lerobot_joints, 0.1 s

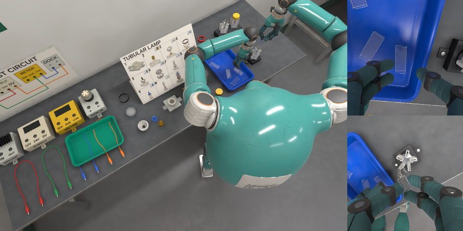R joints 86 48 -56 86 -94 99 -36, 526 -149 207, 4 4 -100, 2 -100 -4, 1, tips 0 -10 146, 12 12 147, -12 5 145. L joints 80 20 -62 81 -109 92 21, 459 -46 78, 1 -6 -100, 61 -79 5, 31, tips 0 25 145, 12 -23 147, -12 -24 147. Torso joints 479. Base. Camera -281 307 1074, 39 4 -92, -1 -100 -5
{"right_j1.pos": 85.6, "right_j2.pos": 48.2, "right_j3.pos": -55.9, "right_j4.pos": 86.0, "right_j5.pos": -94.2, "right_j6.pos": 99.2, "right_j7.pos": -36.5, "right_grip.pos": 1, "right_thumb_x.pos": 0.0, "right_thumb_y.pos": -9.9, "right_thumb_z.pos": 145.6, "right_index_x.pos": 11.5, "right_index_y.pos": 11.6, "right_index_z.pos": 147.3, "right_middle_x.pos": -11.5, "right_middle_y.pos": 5.2, "right_middle_z.pos": 144.7, "left_j1.pos": 79.7, "left_j2.pos": 20.3, "left_j3.pos": -62.2, "left_j4.pos": 81.4, "left_j5.pos": -109.1, "left_j6.pos": 92.3, "left_j7.pos": 20.6, "left_grip.pos": 25, "left_thumb_x.pos": 0.0, "left_thumb_y.pos": 24.6, "left_thumb_z.pos": 145.5, "left_index_x.pos": 11.5, "left_index_y.pos": -23.5, "left_index_z.pos": 146.5, "left_middle_x.pos": -11.5, "left_middle_y.pos": -23.7, "left_middle_z.pos": 146.6, "t1.pos": 478.9, "forward.pos": 0.0, "left.pos": 0.0, "turn_left.pos": 0.0}

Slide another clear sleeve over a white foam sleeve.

{"right_j1.pos": 86.4, "right_j2.pos": 46.6, "right_j3.pos": -58.1, "right_j4.pos": 84.1, "right_j5.pos": -95.9, "right_j6.pos": 100.6, "right_j7.pos": -37.9, "right_grip.pos": 0, "right_thumb_x.pos": 0.0, "right_thumb_y.pos": -5.6, "right_thumb_z.pos": 143.9, "right_index_x.pos": 11.5, "right_index_y.pos": 5.0, "right_index_z.pos": 144.9, "right_middle_x.pos": -11.5, "right_middle_y.pos": 5.9, "right_middle_z.pos": 145.1, "left_j1.pos": 80.2, "left_j2.pos": 17.9, "left_j3.pos": -64.6, "left_j4.pos": 77.7, "left_j5.pos": -109.4, "left_j6.pos": 92.6, "left_j7.pos": 16.6, "left_grip.pos": 25, "left_thumb_x.pos": 0.0, "left_thumb_y.pos": 24.7, "left_thumb_z.pos": 145.4, "left_index_x.pos": 11.5, "left_index_y.pos": -23.6, "left_index_z.pos": 146.5, "left_middle_x.pos": -11.5, "left_middle_y.pos": -23.8, "left_middle_z.pos": 146.6, "t1.pos": 478.8, "forward.pos": 0.0, "left.pos": 0.0, "turn_left.pos": 0.0}
